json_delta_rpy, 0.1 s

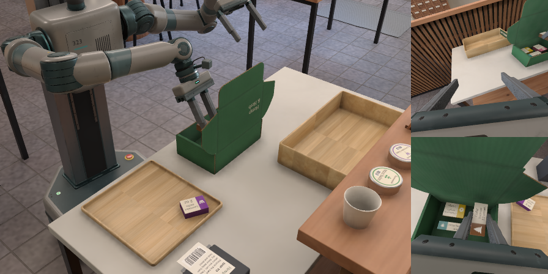R 695 76 116, 51 7 -86, 14 -99 0, 39. L 422 531 208, 82 0 -57, -5 -100 -7, 128. Base. Camera 1516 -673 927, -60 53 -61, 66 75 -1

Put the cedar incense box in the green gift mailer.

{"right": {"position": {"x": 1.1, "y": 0.3, "z": -5.7}, "grip": 0.26}}
